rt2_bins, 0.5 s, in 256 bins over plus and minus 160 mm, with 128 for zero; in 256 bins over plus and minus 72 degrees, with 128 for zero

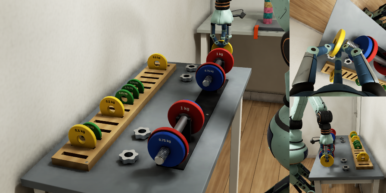R 300 -431 123, 0 0 -100, 2 100 0, 4, tips 0 -18 146, 6 4 146, -4 4 145. Base. Camera 0 1163 635, 35 -84 -42, -93 -36 -6

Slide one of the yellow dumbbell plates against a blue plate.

0 120 150 119 128 128 127 197 128 128 128 128 128 128 128 128 128 128 128 128
